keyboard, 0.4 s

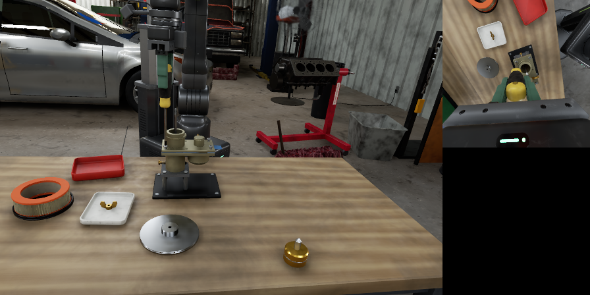R -121 141 714, 0 100 -1, 10 1 99, 32. Base. Camera 439, 3 39 92, 100 -7 0

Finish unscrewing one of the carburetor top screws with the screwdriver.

> q51 x10
